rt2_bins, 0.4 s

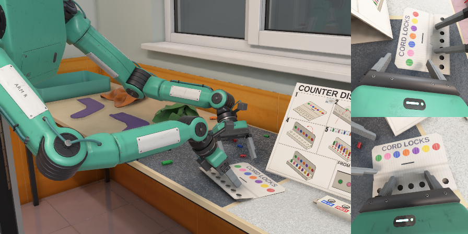R 698 13 22, 49 32 -81, 54 -84 0, 82. L 720 141 31, 32 -56 -76, -84 -54 4, 100. Camera 766 -1111 552, -19 94 -29, 98 19 -2

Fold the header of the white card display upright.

0 128 127 128 128 128 128 65 122 125 120 128 128 130 24
